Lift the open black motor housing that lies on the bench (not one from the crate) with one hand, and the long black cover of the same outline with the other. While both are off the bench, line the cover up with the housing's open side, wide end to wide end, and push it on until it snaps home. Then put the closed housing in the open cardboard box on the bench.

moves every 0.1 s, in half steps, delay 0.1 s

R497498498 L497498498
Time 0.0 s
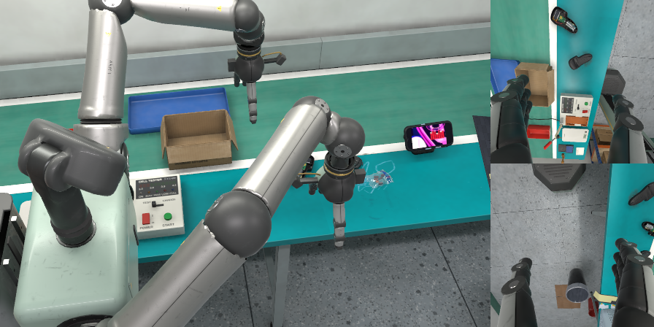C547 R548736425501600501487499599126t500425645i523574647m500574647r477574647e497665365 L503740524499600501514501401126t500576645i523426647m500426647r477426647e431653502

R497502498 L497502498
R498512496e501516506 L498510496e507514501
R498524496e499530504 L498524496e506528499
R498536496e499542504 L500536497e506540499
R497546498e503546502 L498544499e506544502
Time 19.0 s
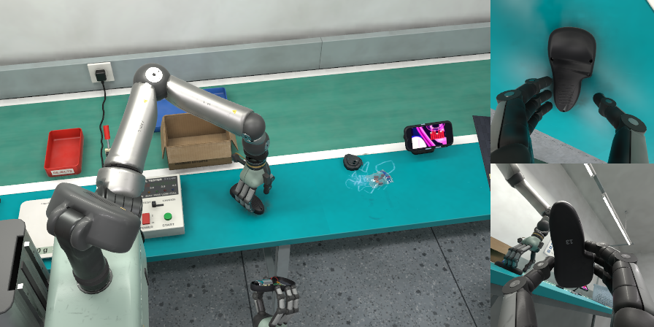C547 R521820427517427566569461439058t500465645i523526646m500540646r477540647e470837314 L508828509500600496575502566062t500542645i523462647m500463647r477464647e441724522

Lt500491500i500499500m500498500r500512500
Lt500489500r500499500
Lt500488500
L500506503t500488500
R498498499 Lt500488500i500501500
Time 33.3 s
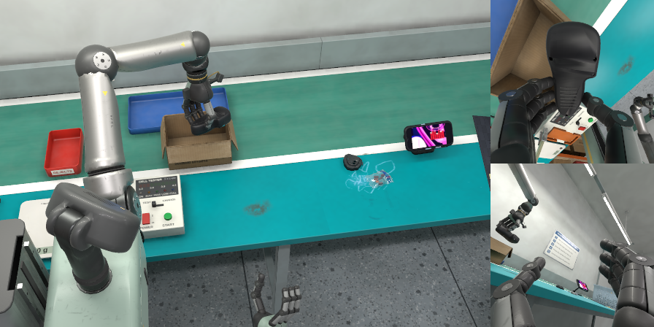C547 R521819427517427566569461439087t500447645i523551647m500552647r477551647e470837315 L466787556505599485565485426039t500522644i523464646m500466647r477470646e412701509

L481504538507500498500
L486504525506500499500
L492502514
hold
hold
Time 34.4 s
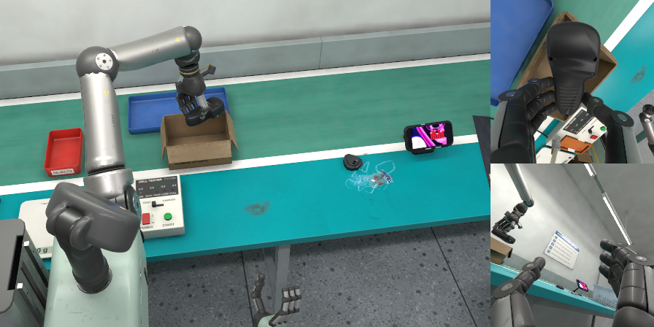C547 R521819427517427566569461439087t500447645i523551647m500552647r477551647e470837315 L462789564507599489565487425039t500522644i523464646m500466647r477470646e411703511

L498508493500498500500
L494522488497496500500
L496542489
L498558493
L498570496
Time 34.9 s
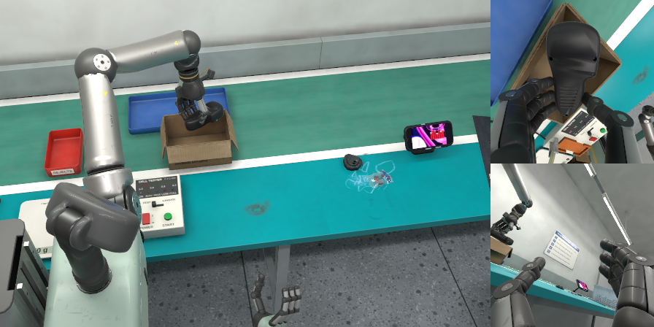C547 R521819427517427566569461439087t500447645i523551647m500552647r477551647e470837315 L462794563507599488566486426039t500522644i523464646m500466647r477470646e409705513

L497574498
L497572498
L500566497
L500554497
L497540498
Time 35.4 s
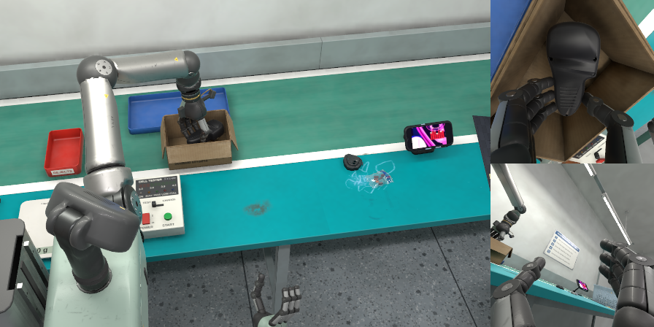C547 R521819427517427566569461439087t500447645i523551647m500552647r477551647e470837315 L462814563507599488566486426039t500522644i523464646m500466647r477470646e408715518

L498518499
hold
hold
hold
L497500498
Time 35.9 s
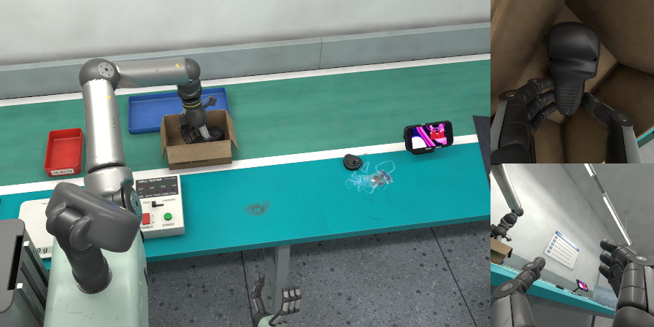C547 R521819427517427566569461439087t500447645i523551647m500552647r477551647e470837315 L462820563507599488566486426039t500522644i523464646m500466647r477470646e408718520

L497504498
L498506499
L498508499
L500508497
L500508497
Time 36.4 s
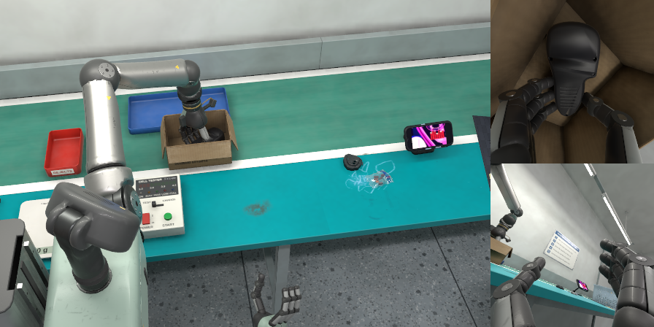C547 R521819427517427566569461439087t500447645i523551647m500552647r477551647e470837315 L462823563507599488566486426039t500522644i523464646m500466647r477470646e408719521

L498508499
L497496498
hold
hold
hold
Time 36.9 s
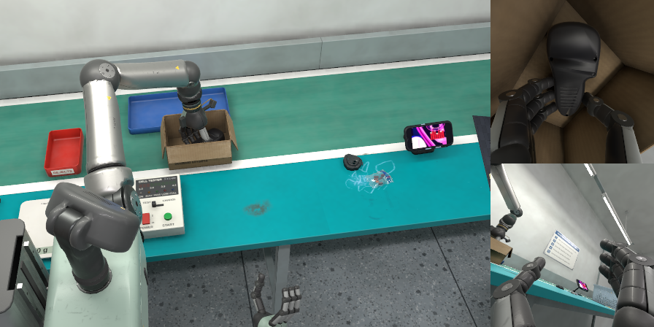C547 R521819428517427566569461439087t500447645i523551647m500552647r477551647e470837315 L462823563507599488566486426039t500523644i523465646m500466646r477470646e408719521

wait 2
L500498497t500480492i500512498m500512498r500512497
Lt500495499i500503500m500503500r500503500
Lt500501500i500499500m500499500r500499500
hold
Lt500500499i500499500m500499500r500499500
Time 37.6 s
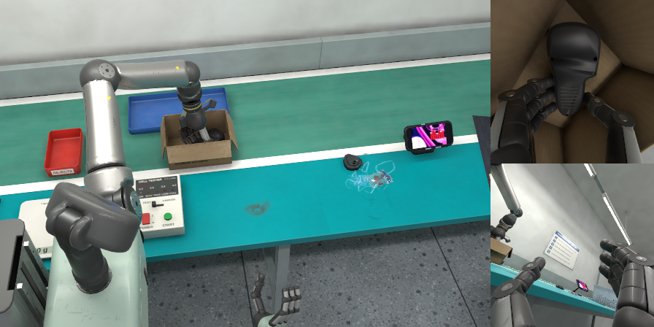C547 R521819427517427566569461439087t500447645i523551647m500552647r477551647e470837315 L462823563507599488566486426043t500525645i523463646m500465647r477468646e408719521

Li500499500m500499500r500499500
Lt500503500i500496500m500496500r500496500
Lt500510500i500493500m500493500r500492500
Lt500517500i500492500m500492500r500491500
Lt500513500i500495500m500495500r500495500
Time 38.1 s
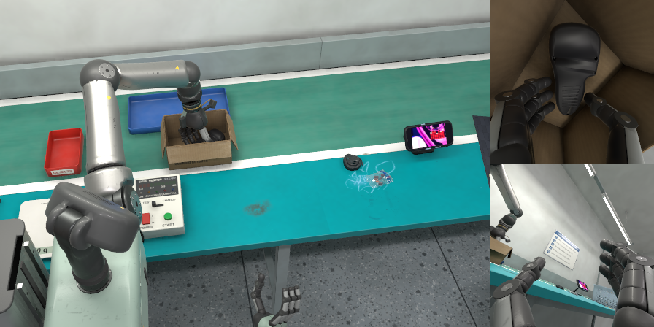C547 R521819427517427566569461439087t500447645i523551647m500552647r477551647e470837315 L462823563507599488566486426057t500533645i523457646m500459647r477462646e408719521

Li500498500m500499500
Lt500503500i500501500m500501500r500501500
L498492499i500502500m500502500
L498476499i500503500m500503500
L498456499i500503500m500503500
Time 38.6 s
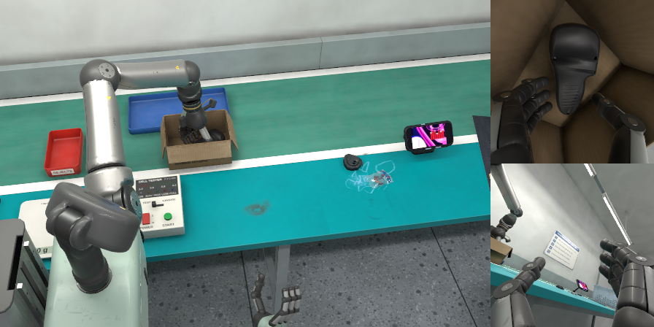C547 R521819427517427566569461439087t500447645i523551647m500552647r477551647e470837315 L462821563507599488566486426065t500540645i523457646m500458647r477460646e408718520

L498436496i500503500m500503500
L498418496i500503500
L498404499m500501500
L498398493
L492402474
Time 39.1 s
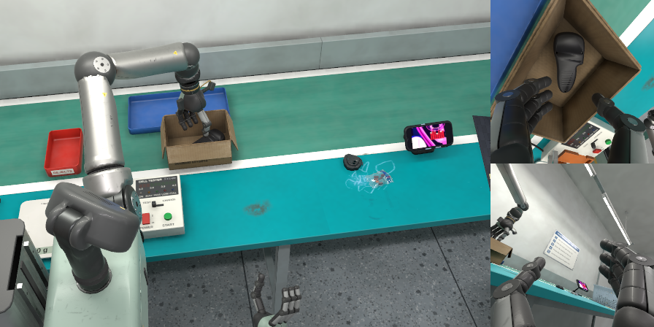C547 R521819427517427566569461439087t500447645i523551647m500552647r477551647e470837315 L462801563507599488566486426062t500541645i523460646m500461647r477461646e408709515

L484412455e477458462
L480434441i500501500
L478456437
L481474442
L486486453
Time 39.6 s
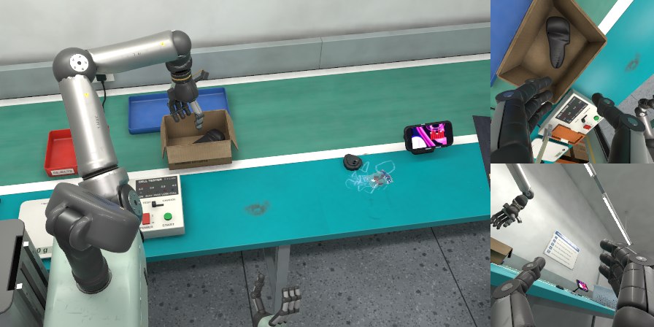C547 R521819427517427566569461439087t500447645i523551647m500552647r477551647e470837315 L458784550508599489566486426062t500541645i523461646m500461647r477461646e400699505

L490494467
L492496478
hold
hold
hold
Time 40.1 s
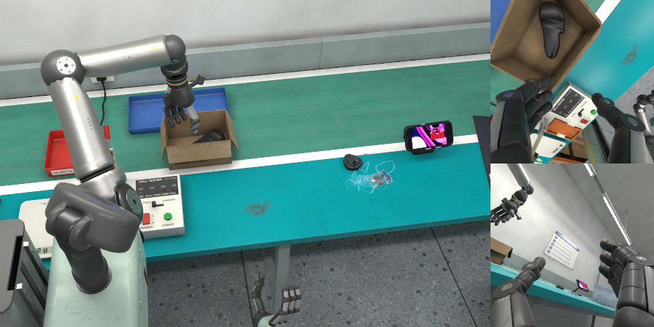C547 R521819427517427566569461439087t500447645i523551647m500552647r477551647e470837315 L456783544507599488566486427062t500541645i523461646m500461647r477461646e394698501

hold
hold
hold
hold
hold
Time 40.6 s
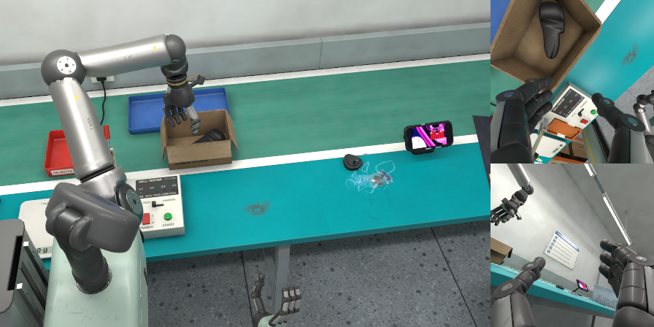C547 R521819427517427566569461439087t500447645i523551647m500552647r477551647e470837315 L456783544507599488566486426062t500541645i523461646m500461647r477461646e394698501

hold
hold
hold
hold
hold
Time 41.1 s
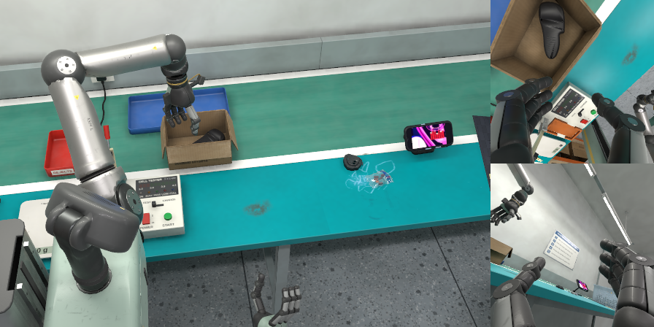C547 R521819427517427566569461439087t500447645i523551647m500552647r477551647e470837315 L456783544507599488566486426062t500541645i523461646m500461647r477461646e394698501

done
